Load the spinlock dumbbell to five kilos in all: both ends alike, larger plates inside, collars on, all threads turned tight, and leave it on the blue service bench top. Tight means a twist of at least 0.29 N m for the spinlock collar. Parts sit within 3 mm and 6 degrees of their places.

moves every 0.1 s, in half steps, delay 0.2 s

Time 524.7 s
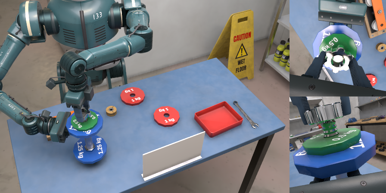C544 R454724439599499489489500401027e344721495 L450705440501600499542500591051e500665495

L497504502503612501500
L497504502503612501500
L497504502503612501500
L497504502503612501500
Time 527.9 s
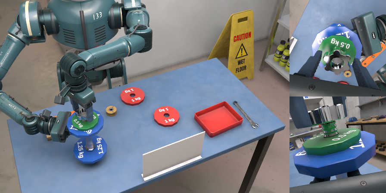C544 R454724440600500490490500400027e344721494 L450706441501600501414500552067e499664495

L500500500499388498500
L500498500500388500500
L500500500500390500500
L500500500500388500500
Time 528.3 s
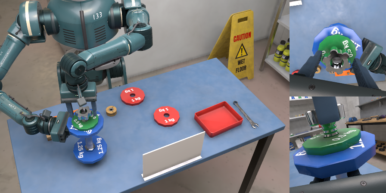C544 R454724440600500490490500400027e344721494 L450706440501600500402501482067e499662495

L500500500499388498500
L500498500499390498500
L500498500500390500500
L500500500500390500500
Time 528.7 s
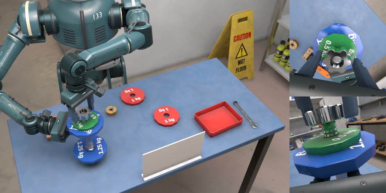C544 R454724440600500490490500400027e344721494 L450706440500600501455501411067e499661496

L500500500499388498500
L498500501499396498500
L500500500500434500500
hold
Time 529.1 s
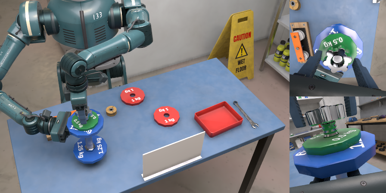C544 R454724440600500490490500400027e344721494 L450706440501600501534500406067e499659496

hold
L501500502500500500464
hold
L500500500
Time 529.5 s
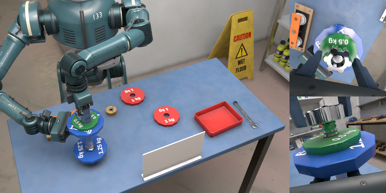C544 R454724440600500490490500400027e344721494 L450706440500600501552501415067e499659496

hold
L500500500500508500500
L500500500500546500500
L500500500500588500500
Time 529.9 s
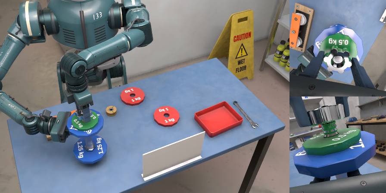C544 R454724439600500490490500400027e344721494 L450706440500600501552501414057e499659496

L500500500500608500500
L498500501501610502500
L498500501501612502500
L500500500501612502500
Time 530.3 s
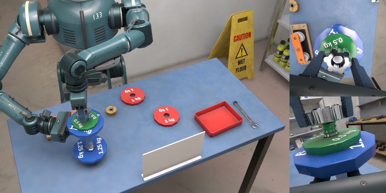C544 R454724439599500490490500401027e344721494 L450706440501600501491501400057e499661496

L500500500501612502500
L499500498501610502500
L499500498501610502500
L499500498499612503500
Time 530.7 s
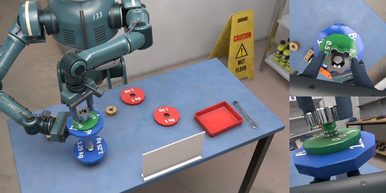C544 R454724439599500490490500401027e344721494 L450706441501600501428501431057e499662495

L497500499499612503500
L497500499499612503500
L497500499502612503500
L497500499502612503500
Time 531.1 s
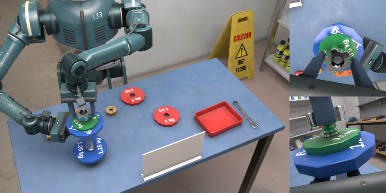C544 R454724439599499490490500401027e344721494 L450706440502600501401502516057e499664495

L497500499502612503500
L496500500502612503500
L496500500503612505500
L497502502503612505500
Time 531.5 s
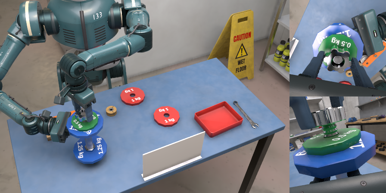C544 R454724439599499490490501401027e344721494 L450706440502600500445501583057e499665495

L497502502504612502500
L497502502504612502500
L495502503504610502500
L497502502503612501500
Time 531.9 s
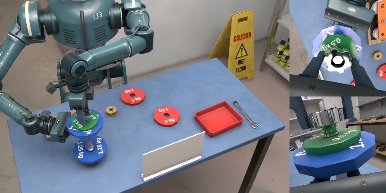C544 R454724439599499490490500401027e344721495 L450706440501600499523501597057e500666495

L497502502503612501500
L497502502503612501500
L497502502503612501500
L497502502503612501500
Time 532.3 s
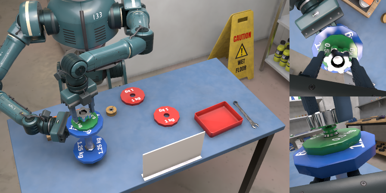C544 R454724439599499490490500401027e344721495 L450707440500600500587500549057e500667494

L497502502503612501500
L499502503503604501500
L499500503501566502500
L498500501501524502500
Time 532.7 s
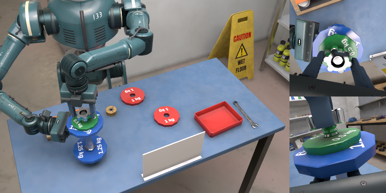C544 R454724439599499490490500401027e344721494 L450707440501600500595499470057e500667494

hold
hold
L498500501501500502511
hold
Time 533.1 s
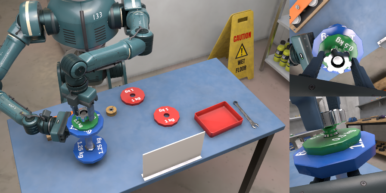C544 R454724439599499490490500401027e344721494 L450707440501600500588499452057e500667494

hold
hold
L500500500500494500500
L500500500500456500500
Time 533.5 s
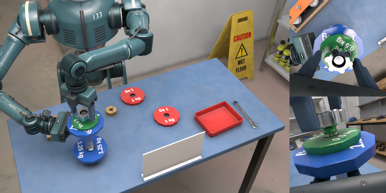C544 R455724440599500490490500401027e344721494 L450707440500600500588500452068e500667494

L500500500500412500500
L500500500500392500500
L500500500500390500500
L500500500499388498500
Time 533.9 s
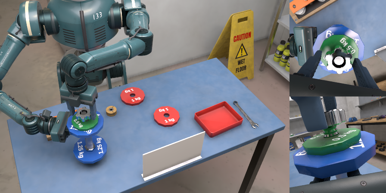C544 R454724440600500490490500400027e344721494 L450707440500600501600500493068e500667494

L501500502499388498500
L501500502500390500500
L502500499500390500500
L502500499500388500500
